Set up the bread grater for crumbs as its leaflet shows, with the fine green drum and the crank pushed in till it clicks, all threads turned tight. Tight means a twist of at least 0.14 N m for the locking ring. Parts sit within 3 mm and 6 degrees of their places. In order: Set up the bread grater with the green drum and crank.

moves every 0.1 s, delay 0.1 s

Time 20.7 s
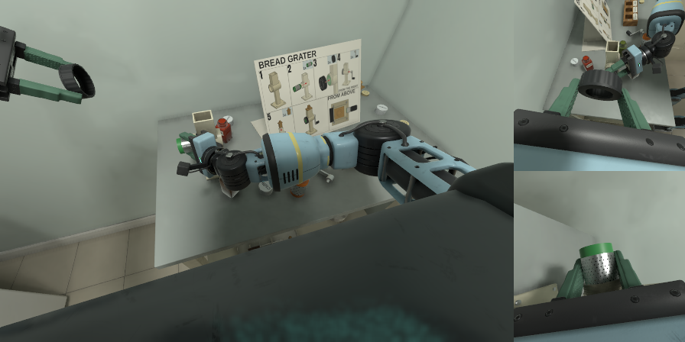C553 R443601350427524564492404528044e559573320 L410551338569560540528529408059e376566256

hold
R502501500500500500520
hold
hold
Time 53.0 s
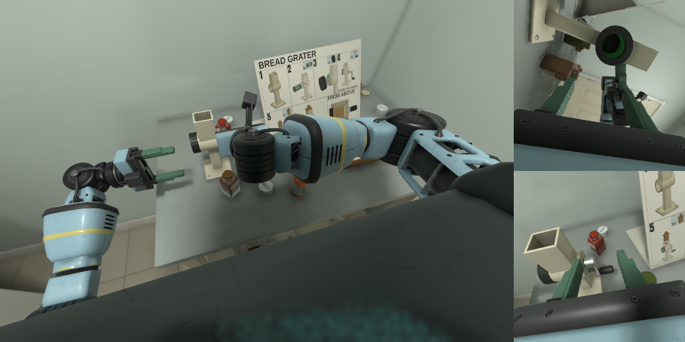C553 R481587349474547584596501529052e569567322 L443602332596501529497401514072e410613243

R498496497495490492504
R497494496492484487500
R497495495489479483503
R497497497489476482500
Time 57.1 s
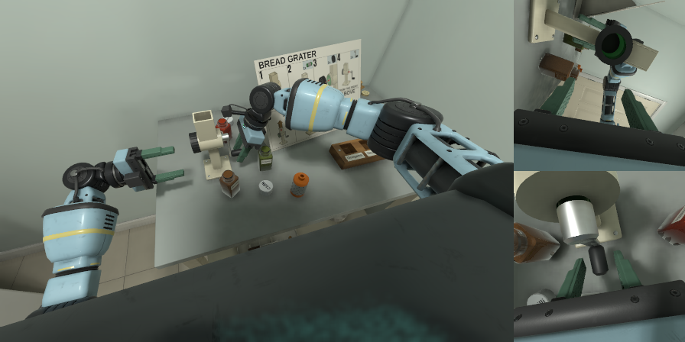C553 R478622357459590488472500596044e566565323 L443601332596501529497401514072e410613243

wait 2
R505488502
R511475503
R520463506500501500500
R529460508500504499500
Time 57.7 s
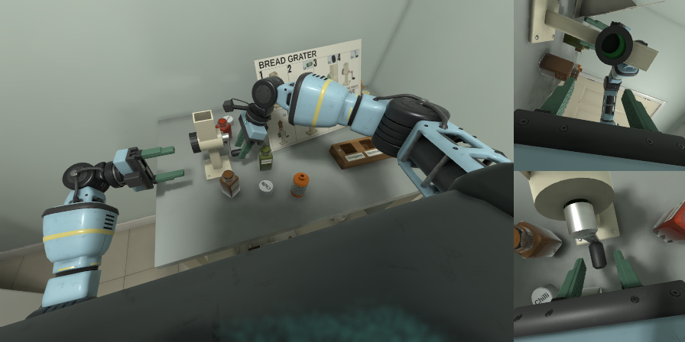C553 R481617357459590488472500596044e569562323 L443601332596501529497401514072e410613243

R541467511500509498500e534480496
R551479512500514498500e541484491
R557490514500518497500e544490487
R559495514500520497500e542493484
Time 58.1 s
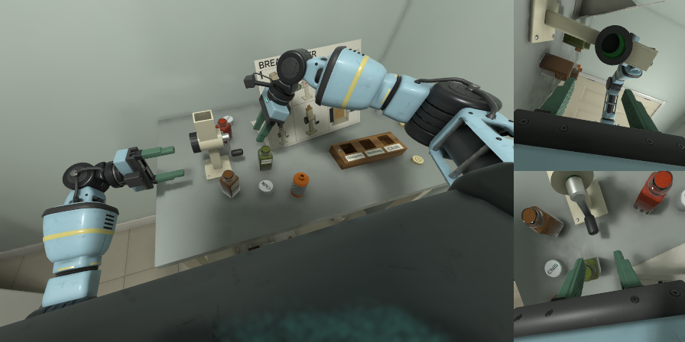C553 R498603362460592494485500599044e583555322 L443602332596501529497401514072e410613243

R560498514500520497500e539494482
R559495515501520497500e536494481
R559498514501520497500e534495480
R560498514502521498500e532494479
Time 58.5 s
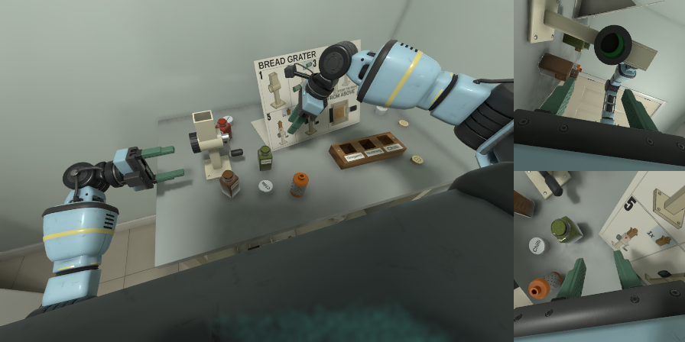C553 R524601369464593507516499599044e601552314 L443602332596501529497401514072e410613243

R560496515502521499500
R560497514502520499500
R560498514502520499500
R560497514503521500500
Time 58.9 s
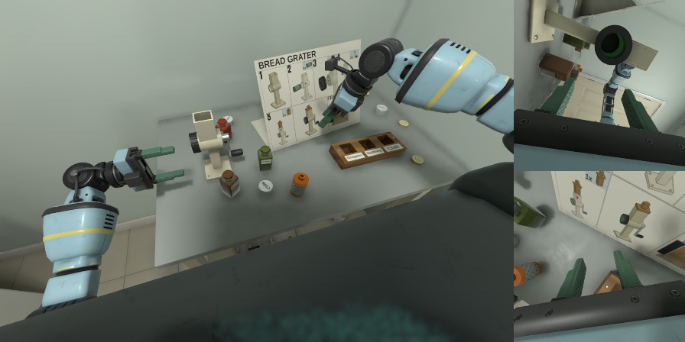C553 R550600376471594520546496589044e614550305 L443602332596501529497401514072e410613243

R560497515503521501500
R560497515503520502500
R560498514504520502500
R561498514504520502500e513494483
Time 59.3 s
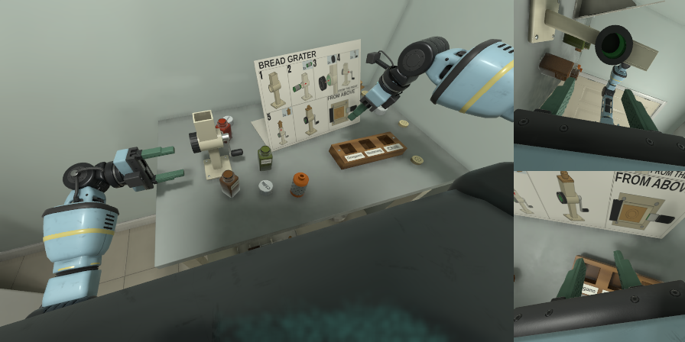C553 R576599383477592532571493570044e623549296 L443602332596501529497401514072e410613243

R560496514505520503500
R560496514505520504500
R560498514505520504500
R559498515506520504500
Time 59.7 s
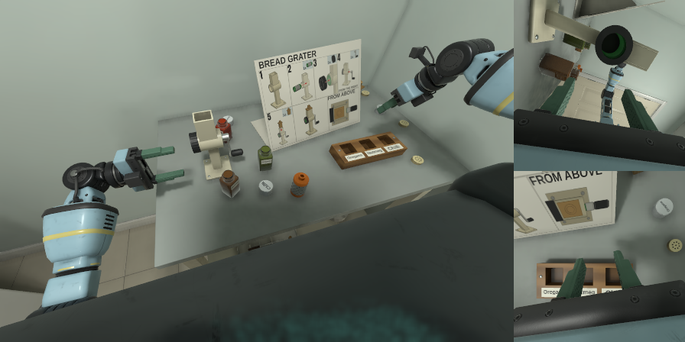C553 R603597389485589544589494544044e627547290 L443601332596501529497401514072e410613243

R558497514506519504500
R554497512506518504500
R542498509504514503500
R529499506503509502500
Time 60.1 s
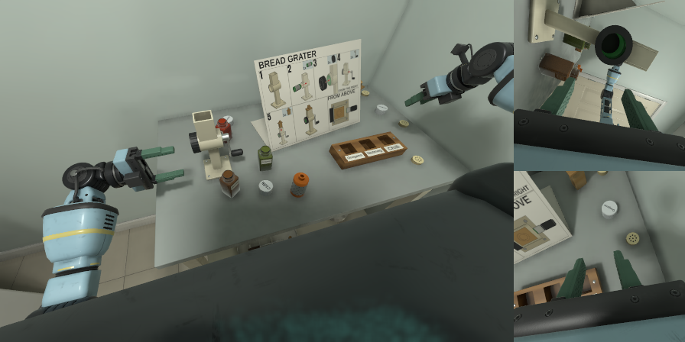C553 R628596396493584554599498516044e628548289 L443601332596501529497401514072e410613243

R514499504502505501500
hold
hold
hold
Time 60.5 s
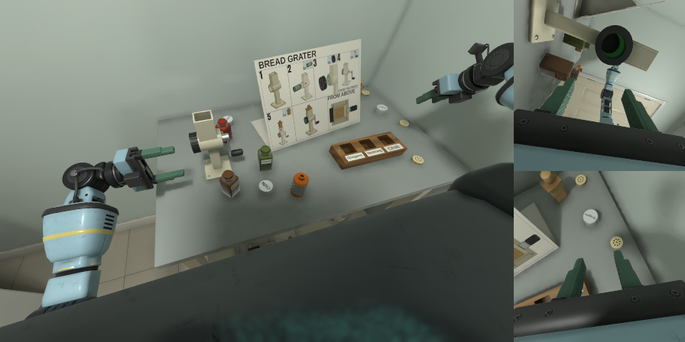C553 R636596398496582557600500507044e627548290 L443601332596501529497401514072e410613243

hold
B500497503
B499492508
B498487513
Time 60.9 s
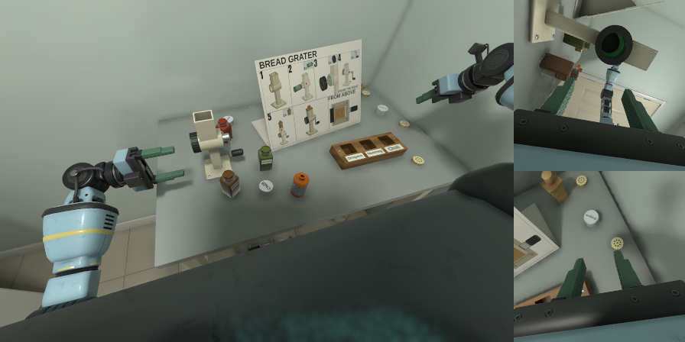C553 R636595398496582557600500507044e627548290 L443601332596501529497401514072e410613243

R502502500 B498482518
B498477523
B498473528
B497469531
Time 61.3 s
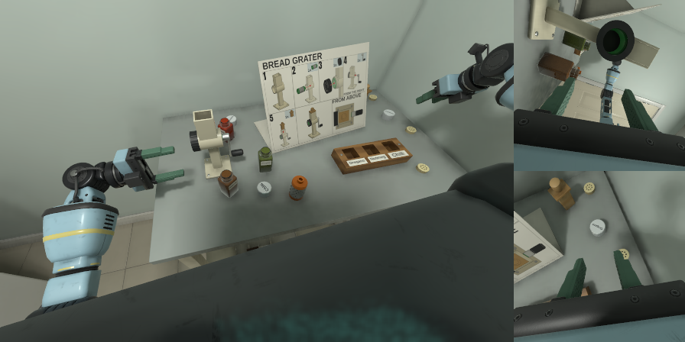C553 R636596397496582557600500507044e627548288 L443601332596501529497401514072e409613243

B497467533
B497465535
B497465536
B497465537
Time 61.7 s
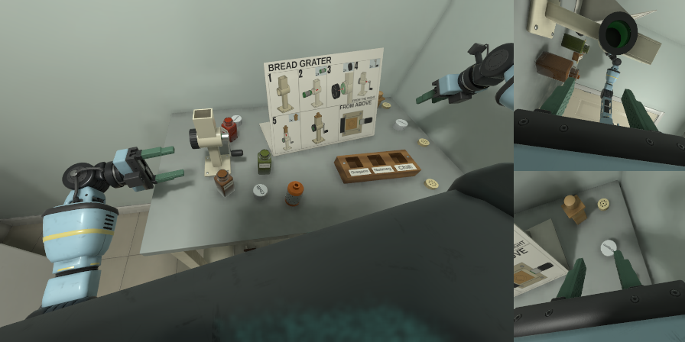C553 R636596397496582557600500507044e626548288 L443601332596501529497401514072e408613244

B497465536
B497466534
B497469531
B497473528
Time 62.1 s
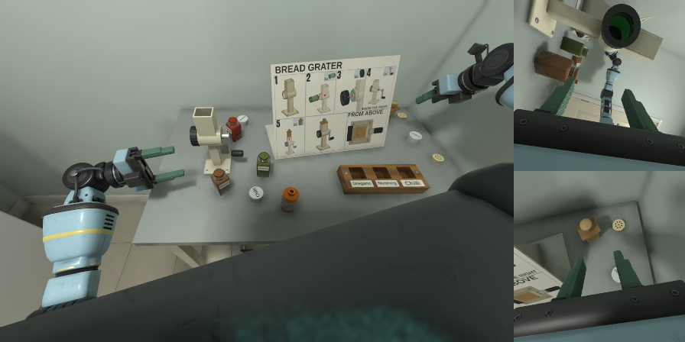C553 R636596397496582557600500507044e626548288 L443601332596501529497401514072e408613243

B498477524
B498481520
B498485515
B499490509
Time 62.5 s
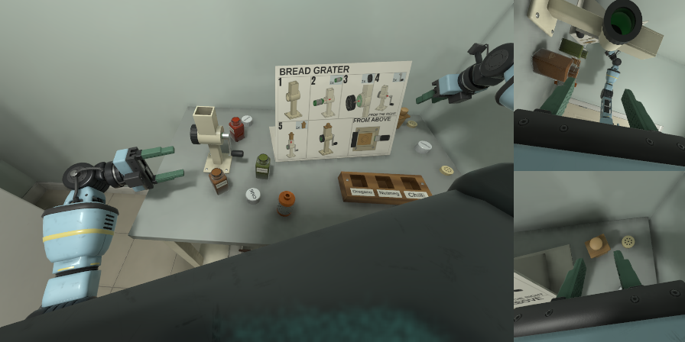C553 R636596397496582557600500507044e627548289 L443601332596501529497401514072e409613243

B500496504
hold
hold
hold
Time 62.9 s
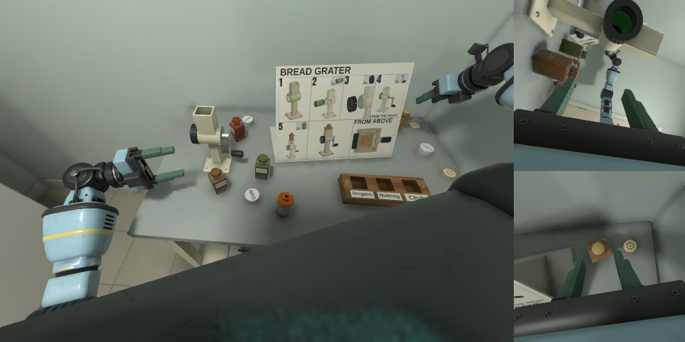C553 R636596397496582557600500507044e627548290 L443601332596501529497401514072e410613242

hold
hold
hold
hold
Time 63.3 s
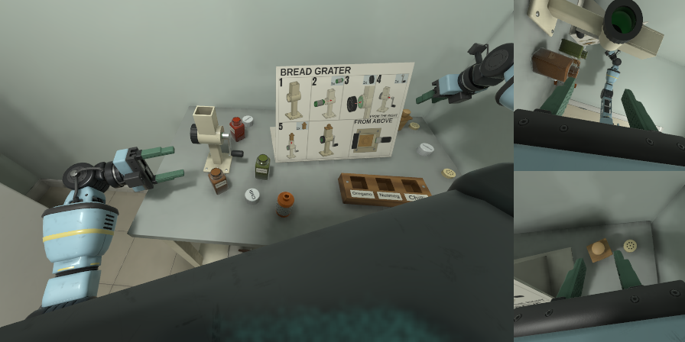C553 R636596397496582557600500507044e627548290 L443601332596501529497401514072e410613243

R497507499
R494514498499501500500
R495511498
R498503500
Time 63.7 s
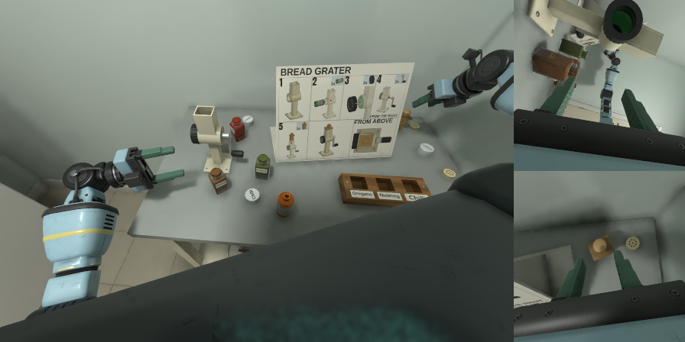C553 R634600397497583556600500506044e627549290 L443601332596501529497401514072e410613243

hold
hold
R500512506
R500523512
R500529516501499500500
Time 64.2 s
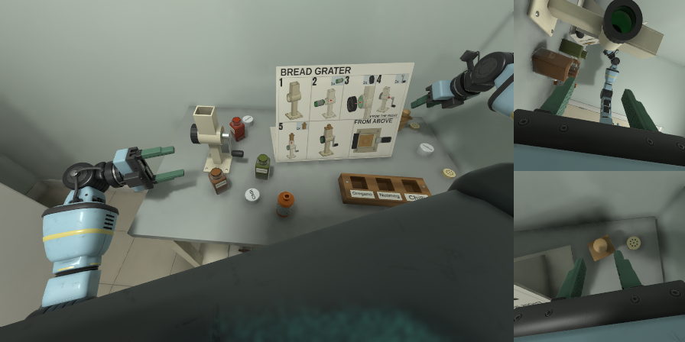C553 R634602398497583556600500506044e626550291 L443601332596501529497401514072e410613243

R500527516
R499524515
R499519513
R500511508
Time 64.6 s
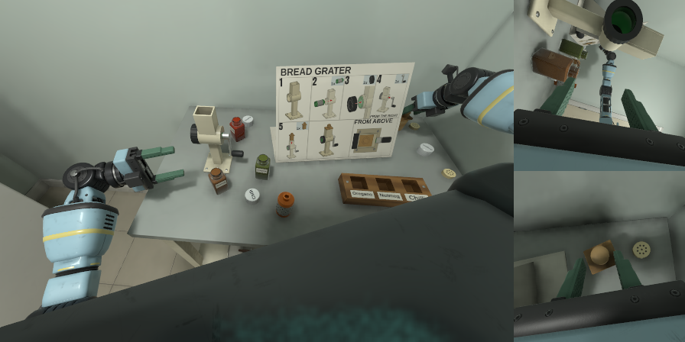C553 R634614405496582557600500507044e618556300 L443601332596501529497401514072e410613243

hold
hold
R501501499500500500472
R500501500
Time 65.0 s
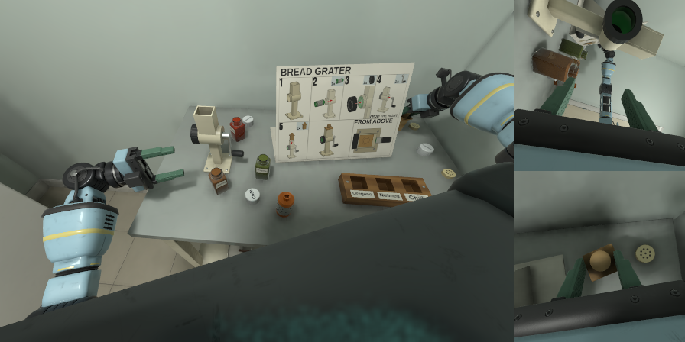C553 R634616407496582557600500507044e615558303 L443601332596501529497401514072e410613243

hold
hold
hold
hold
R500487500
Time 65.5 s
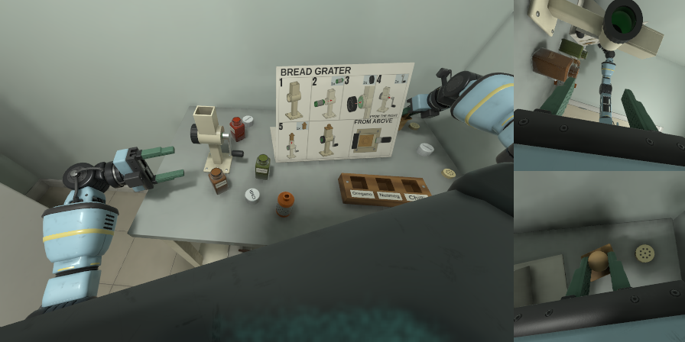C553 R634616407496582557600500507026e615558302 L443601332596501529497401514072e410613243

R500471500
R500453497
R500443493
R501438489e515475486
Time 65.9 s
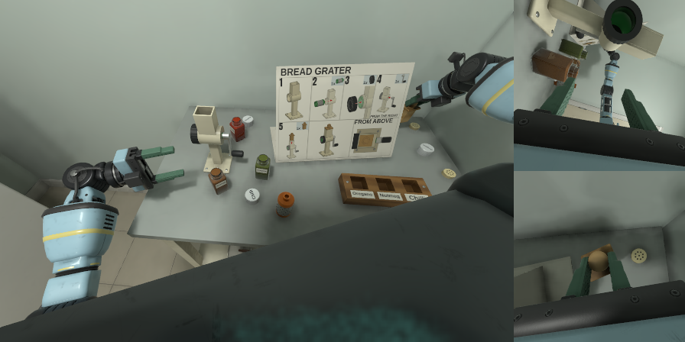C553 R634601406496582557600500507026e618553300 L443601332596501529497401514072e410613243

R500437486e514477486
R500438485e511479488
R501439485
R501438486
